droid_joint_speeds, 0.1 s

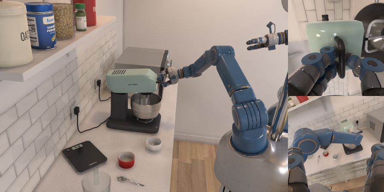R joints -29 -50 -14 137 17 35 64, 276 -154 1533, 70 66 -27, 55 -75 -37, 115, tips 0 -72 116, 15 70 117, -15 70 117. L joints -34 66 -21 74 -87 59 125, 685 90 1245, 68 64 -35, -25 -25 -94, 2, tips 0 22 115, 15 -3 116, -15 -2 115. Torso joints 400. Camera -431 1077 1835, 71 -55 -43, -60 -80 5

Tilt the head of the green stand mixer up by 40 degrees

[0.01, -0.02, 0.01, 0.01, 0.00, 0.01, 0.01, 0.00, 0.000, 0.000, 0.000, 0.000, 0.000, 0.000, 0.000, 0.000, 0.000, 0.05, -0.27, 0.01, -0.03, 0.03, -0.14, -0.27, 1.00, 0.000, 0.001, 0.010, 0.000, 0.000, 0.000, 0.000, 0.000, 0.000, 0.000]
